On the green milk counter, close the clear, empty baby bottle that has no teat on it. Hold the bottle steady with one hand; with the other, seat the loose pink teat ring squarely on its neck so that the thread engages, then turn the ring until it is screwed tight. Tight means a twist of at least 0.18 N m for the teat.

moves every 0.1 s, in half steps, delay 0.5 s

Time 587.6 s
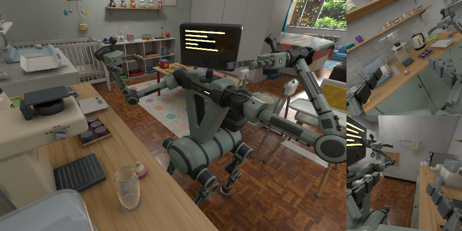C532 R458553432577507437436513424116e433624502 L557542397404507473476527593116e626590348

hold
R500494500 L500494500
R500480500e500480500 L500480500e502482501
R500464500e502464501 L500464500e498464499
R500456500e502456501 L500456500e497454498
R500458500e500456500 L500458500e498456499
R500464500e502462501 L500464500e497460498
R500476500e502476501 L500476500e497474498
R500492500
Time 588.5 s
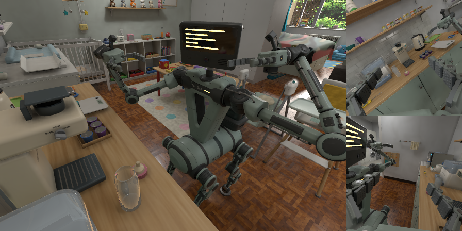C532 R458548432577507437436513424116e433619502 L557537397404507473476527593116e626586348

hold
hold
hold
hold
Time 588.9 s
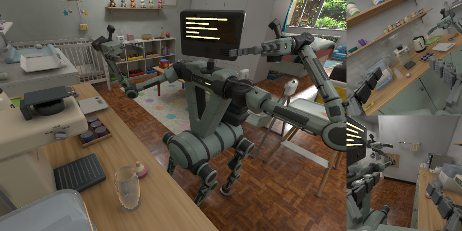C532 R458540432577507437436513424116e434612502 L557529397404507473476527593116e625578348

L492506494506500495500
L482512490512498489496
L471520482519498484500
L459528474525496478494
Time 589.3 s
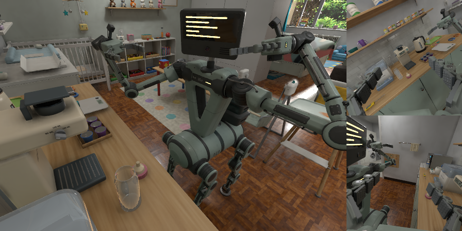C532 R458540432577507437436513424116e434612502 L557529397404507473476527593116e625578348

L445534467526496477500
L437540461526494477500
L430544457526492477500
L427546454526492477497
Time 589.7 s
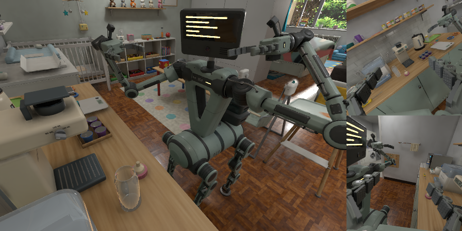C532 R458540432577507437436513424116e434612502 L553532395405517473477520595115e627577349

L425548453526490477500
L425548453523490477500
L427546454523488477500
L427546454523488477496
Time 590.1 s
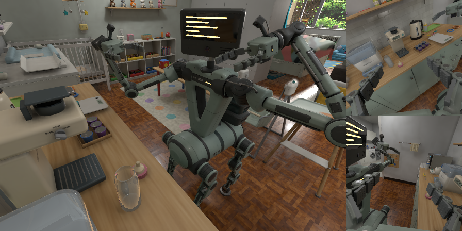C532 R458540432577507437436513424116e434612502 L539540386412540475475505597110e630574351

L425546453522486476500
L425546453522486476500
L424546455520486478500
L425546453519484476496e409408505
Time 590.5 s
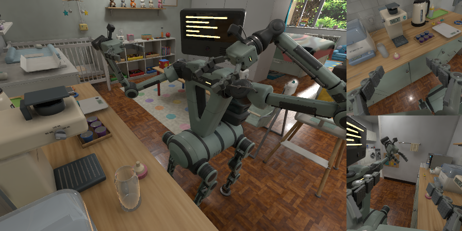C532 R458540432577507437436513424116e434611502 L522551376423560479467491594107e636557358

L427550454519484476500
L428552457518484478500
L430556457516482477500e382462481
L434558459515482474497e379494460
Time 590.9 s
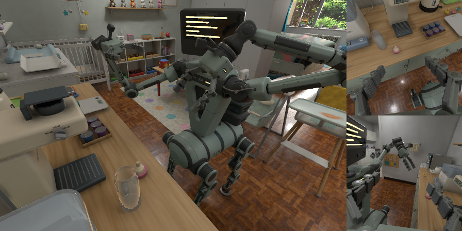C532 R458540432577507437436513424116e433611502 L505562365439578483455483587103e626529365

L440562461514482473500e385520452
L447564464513482475500e393536455
L456560472513480475500e401540463
L464552478512480476496e410540472
